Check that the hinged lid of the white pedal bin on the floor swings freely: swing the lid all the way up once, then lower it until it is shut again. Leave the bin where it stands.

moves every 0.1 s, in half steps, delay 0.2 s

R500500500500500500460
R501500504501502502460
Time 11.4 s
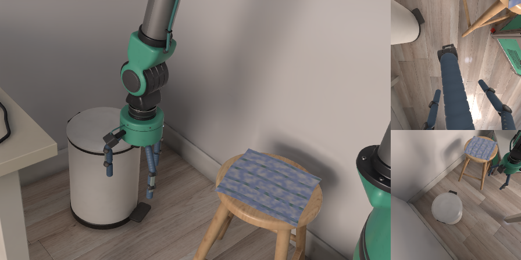C535 R486696470500600500600500496128e516500448

R503502513504504505460
R504506527509508511500
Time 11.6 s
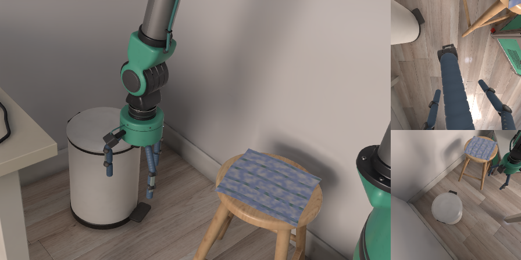C535 R486696470500600500600500496128e515500448

R507510541512512516500
R512512554516514520460
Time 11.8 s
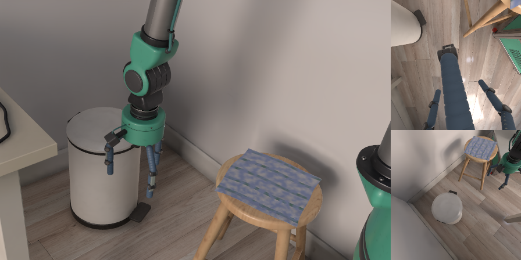C535 R486696472498600502600503494127e516500449

R515514567519516523460
R517514576519520523463
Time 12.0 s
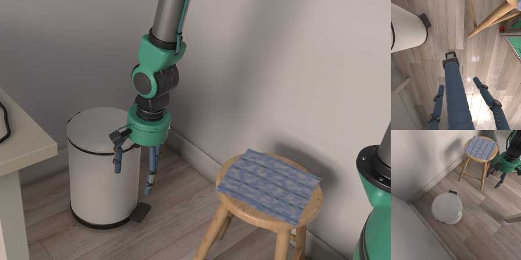C535 R487698477491599507599509489090e518500451

R521514581520520525500
R522514585520520525500
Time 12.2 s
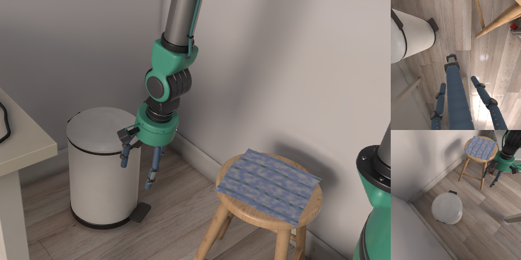C535 R488699485483598514597519483088e521502455

R524516588522520524500
R525516590522520524500
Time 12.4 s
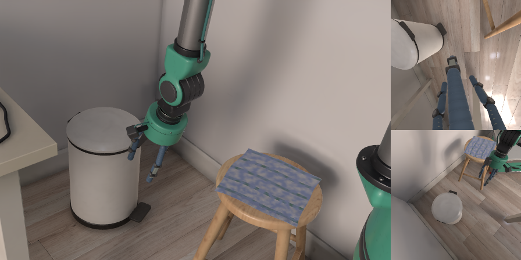C535 R490701494476594522593529478068e524505460

R524514594522520524500
R525516595518518526500
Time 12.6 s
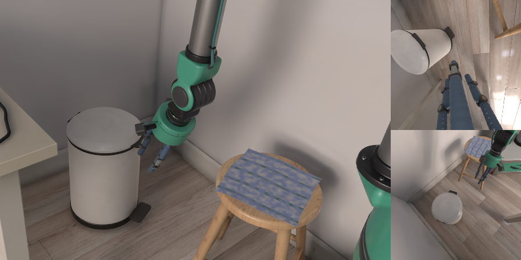C535 R493703503470590531588539473051e528509465

R522518592514512530500
R517516586509504534500
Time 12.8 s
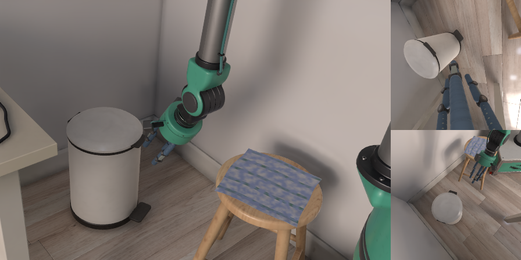C535 R495705514465585539582548470051e532514470

R513516574505496535500
R510516567501490537500
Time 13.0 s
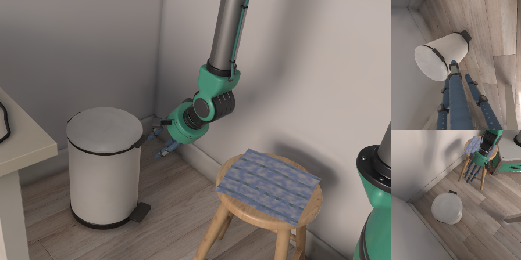C535 R497707524457579544575559469051e538520476

R507516566501488537500
R501520563502488532500
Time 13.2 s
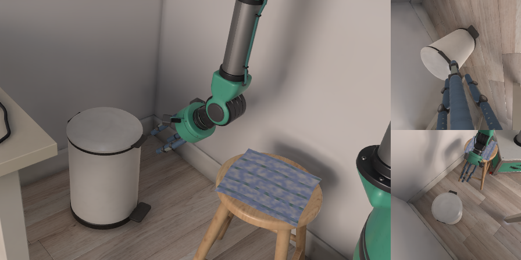C535 R498708531446572543568568471051e546527482

R492520555504490525500
R490518542505494516500
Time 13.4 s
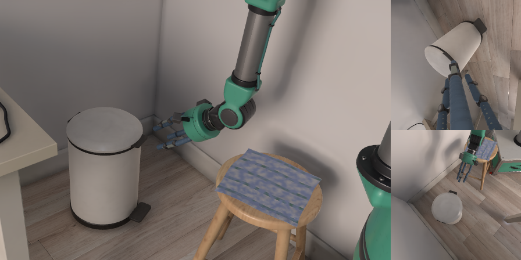C535 R499710537438566541561574473051e555535488

R489514524505498509500
R490508513
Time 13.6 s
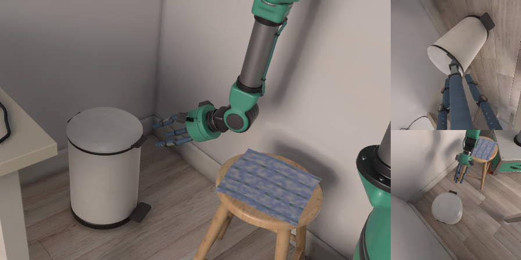C535 R498713544429559539554581477051e561542492

hold
R498498501
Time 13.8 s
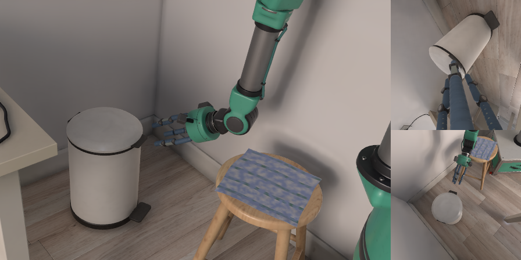C535 R497714546427556540552582478051e562547492

hold
hold
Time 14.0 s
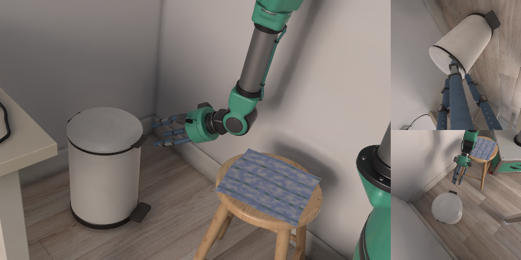C535 R496714546427556540552583478051e562548492

R495504504
R488514507
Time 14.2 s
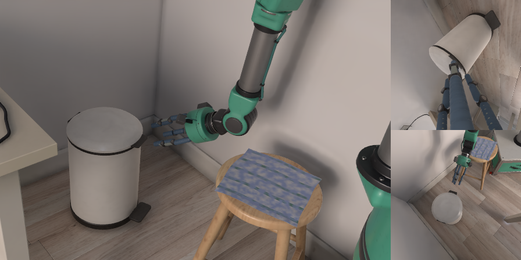C535 R496714546427556540552583478051e562548492

R477528513498498501500
R468542518
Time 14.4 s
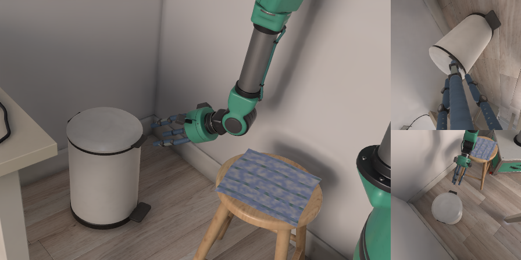C535 R495715547427556540552583478051e562548492

R463546521
R467542519500498500500
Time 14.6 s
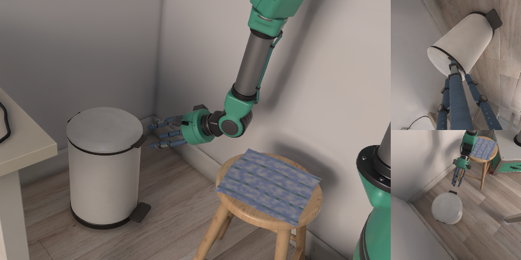C535 R493719548427556539552583478051e561552491

R472532517
R476522514
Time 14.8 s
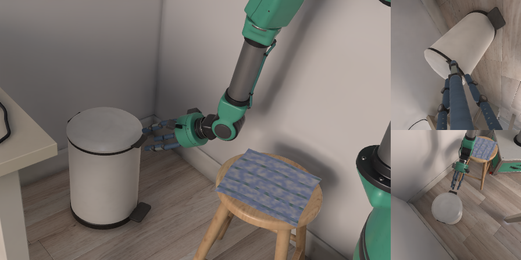C535 R489723550427556538552583478051e560559490

R480512511
R489510506
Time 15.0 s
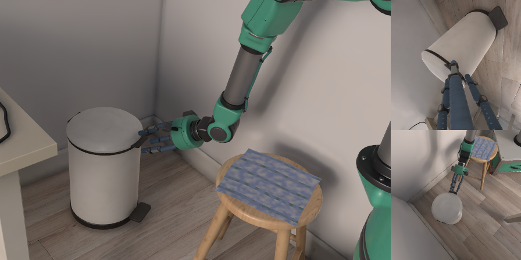C535 R485727552426556538552583479051e559564489

R491496505
R494482502
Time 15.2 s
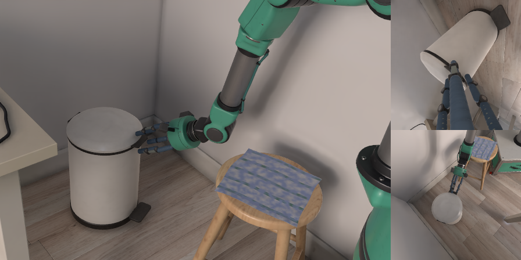C535 R484729553426556538552583479051e558566488

R494466502
R494458502
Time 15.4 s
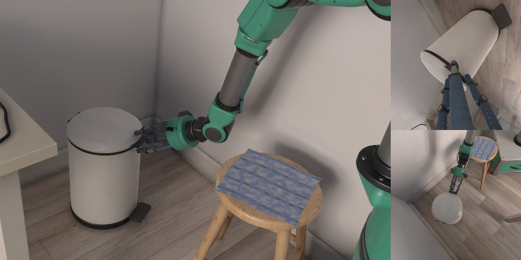C535 R483728554426556538552583479051e558567488

R491444505498500501500
R485432507
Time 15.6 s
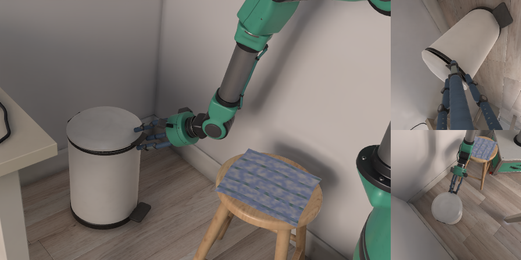C535 R482724554427556538552583478051e557563488

R479420512500498500500
R473414514499498498500
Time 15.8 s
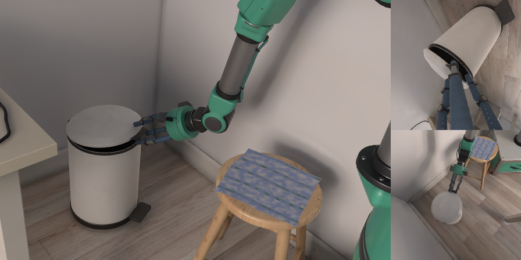C535 R481718554426556538552583478051e557558488

R467410516
R460410517499498498500
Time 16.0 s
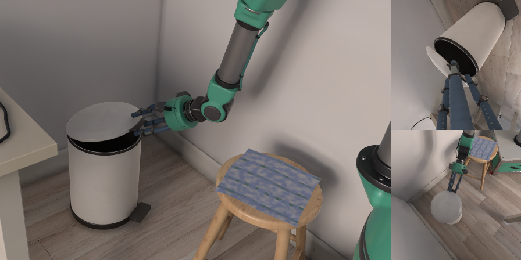C535 R479710555426557537552582478051e555550489

R452412520498498497500
R449414523499500496500
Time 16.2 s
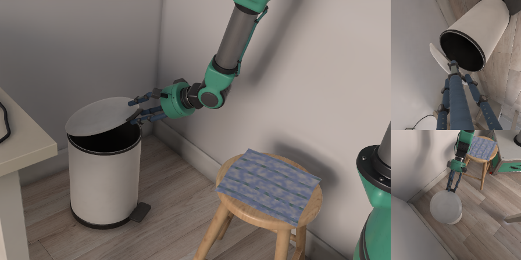C535 R476700556427557537553582478051e554541488

R447420527503504495500
R444426526507506492500
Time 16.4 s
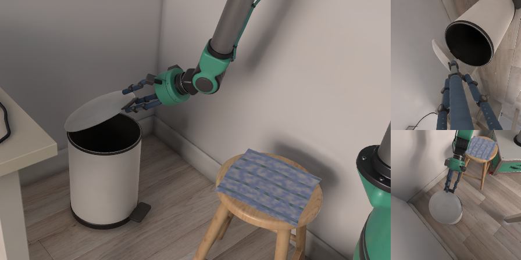C535 R470691559427558536554581477051e552533487

R440430527508506488500
R434434530512508486500
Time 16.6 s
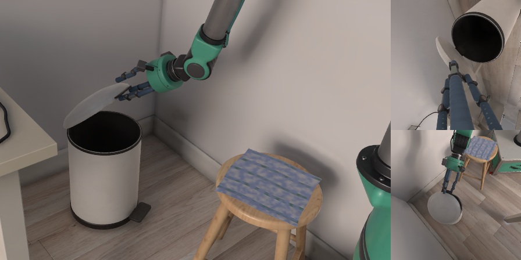C535 R465683561429559538555580478051e549526485

R428442529515506483500
R423448525513504482500
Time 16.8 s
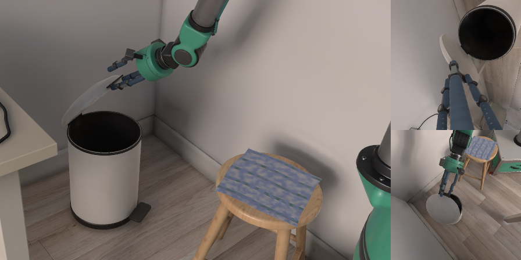C535 R458676564433561542559578479051e545521482

R420458525512504480500
R416468529514502479500
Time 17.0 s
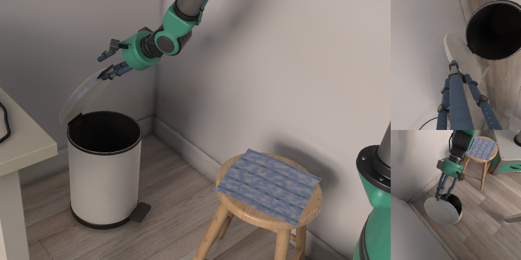C535 R450670567438563547563575482051e540517478

R418484529511498478500
R426498529508494481500
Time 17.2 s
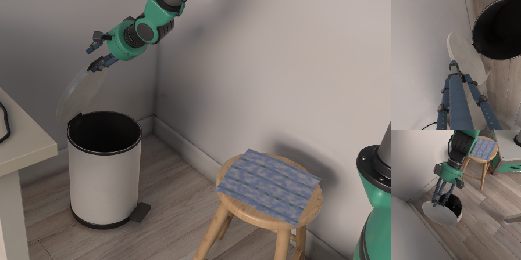C535 R441666570443565550569571485051e535516474

R436508528506494485500
R445516524501494489500
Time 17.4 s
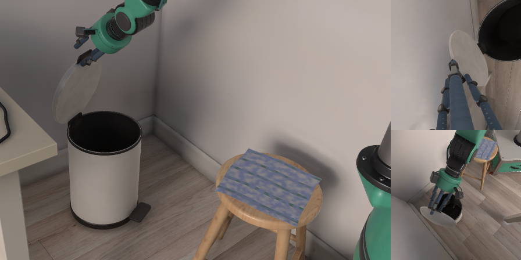C535 R432664573448568552574566488051e530520471

R455510523502494493500
R465506520502494496500
